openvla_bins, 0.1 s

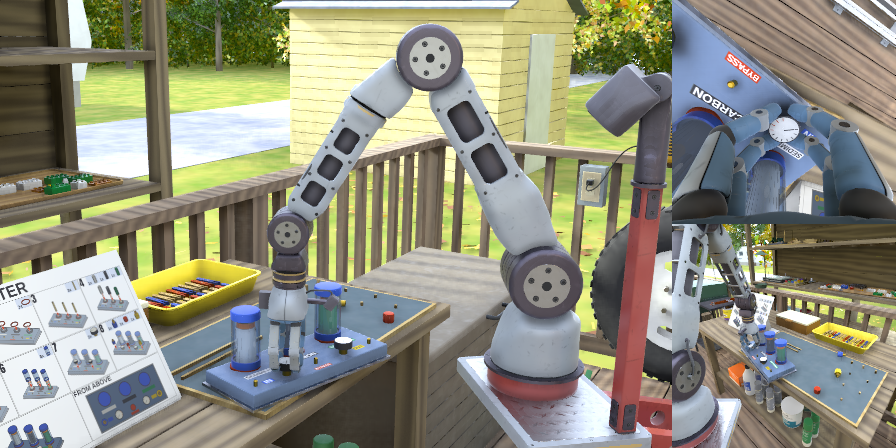R -90 254 1483, -4 97 23, -8 23 -97, 6, tips 20 -10 144, 18 12 144, -18 12 144, -18 -12 144. Base. Camera 670, 1 -97 -24

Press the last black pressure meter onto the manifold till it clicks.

128 122 127 128 128 128 0 128 128 128 128 128 128 128 128 128 128 128 128 128 128 128
